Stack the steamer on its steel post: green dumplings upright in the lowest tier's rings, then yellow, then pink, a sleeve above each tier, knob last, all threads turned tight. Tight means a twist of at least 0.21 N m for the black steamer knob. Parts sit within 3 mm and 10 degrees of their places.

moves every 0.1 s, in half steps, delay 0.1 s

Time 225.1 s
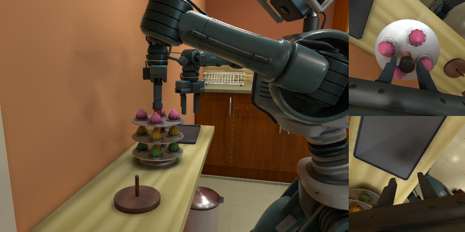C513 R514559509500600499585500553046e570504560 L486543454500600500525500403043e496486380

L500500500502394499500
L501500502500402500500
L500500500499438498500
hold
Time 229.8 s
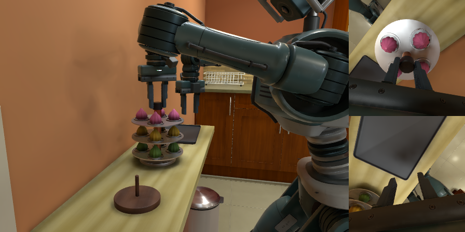C513 R515559509500600499585501553046e570504560 L486543454501600501406502467030e495492380

L500516500497540504500
L500516500497540504500
L500516500497540504500
L500516500499540503500
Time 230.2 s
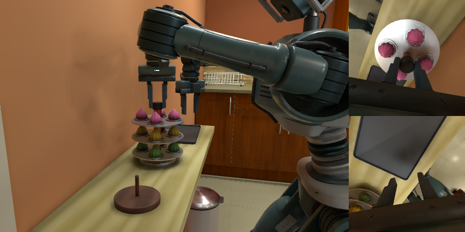C513 R515559509500600499585500553046e570504560 L486543454502600501400502500030e494494380

L500516500499540503500
L500516500497540504500
L500516500497540504500
L500516500499540503500
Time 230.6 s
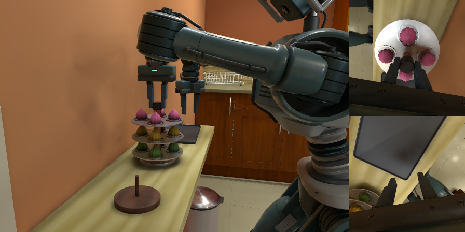C513 R515559509500600499585501553046e570504560 L486543454502600500404502529030e494495380

L500516500499540503500
L500514500499538503500
L500514500499538503500
L500514500499540503500
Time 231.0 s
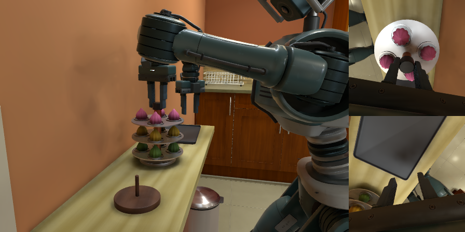C513 R515559509500600499585501553046e570504560 L486543454502600500417501555030e494496380

L500514500499540503500
L500514500499540503500
L500514500499540503500
L500514500499540503500
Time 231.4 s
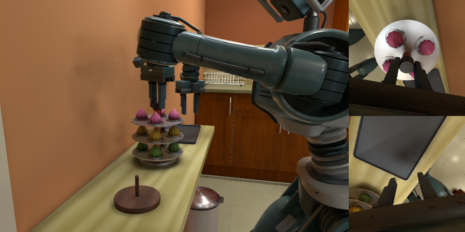C513 R515559509500600499585501553046e570504560 L486543454502600499434501575030e494496381

L500514500501540502500
L500514500501540502500
L500514500501540502500
L500514500501540502500
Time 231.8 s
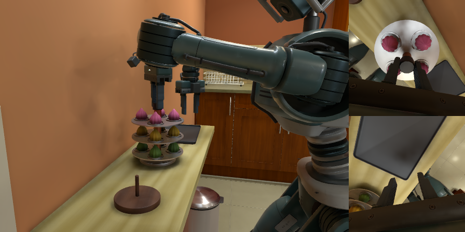C513 R515559509500600499585501553046e570504560 L486543454501600499462501592030e493498381

L500514500501540502500
L500514500501540502500
L500514500501536502500
L500514500501524502500
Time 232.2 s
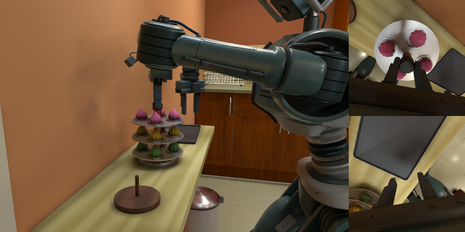C513 R515559509500600499585501553046e570504560 L486544454501600499487501599030e493498381

hold
hold
L500514500501516502500
L500514500501532502500
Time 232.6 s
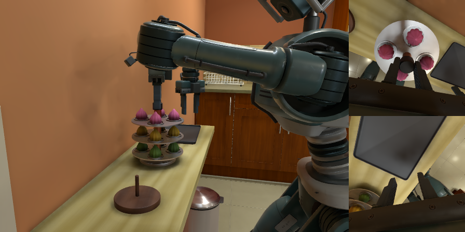C513 R515559509500600499585501553046e570504560 L486544454500600499499501600030e493498381

L500514500500540500500
L500514500500540500500
L500514500500540500500
L499514498500540500500
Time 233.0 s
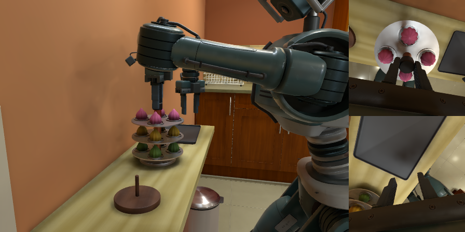C513 R515559509500600499585501553046e570504560 L486544454500600499524501597030e493499381

L499514498500540500500
L500514500500538500500
L500514500501538502500
L499514498501540502500
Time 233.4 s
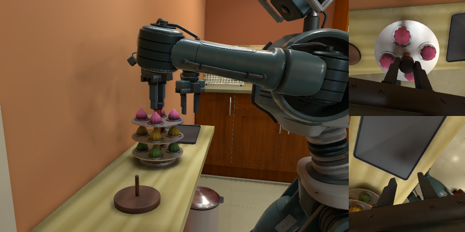C513 R515559509500600499585501553046e570504560 L486544454500600499554500584030e493500381

L499514498498540501500
L499514498498540501500
L499514498498540501500
L499514498498540501500
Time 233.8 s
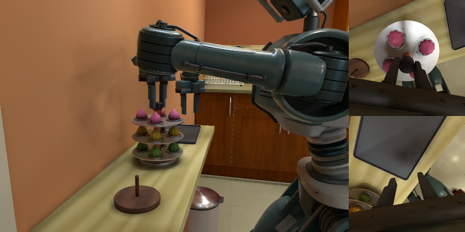C513 R515559509500600499585501553046e570504560 L486544454500600500577500564030e493501381

L499514498498538501500
L499514498498536501500
L499514498499524503500
hold
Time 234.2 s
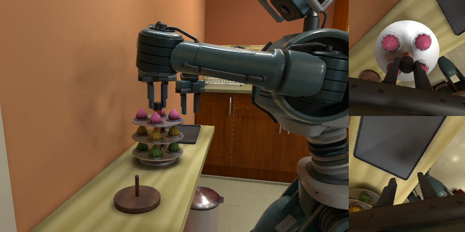C513 R515559509500600499585501553046e570504560 L486544454500600500590500543030e493501381

hold
L499508498e501494497
L499502498498500501513
L499500498
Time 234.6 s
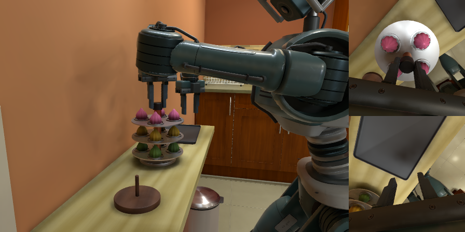C513 R515559509500600499585501553046e570504560 L486544454500600501592500540030e493501381

hold
hold
L500500500500492500500
L500500500500454500500
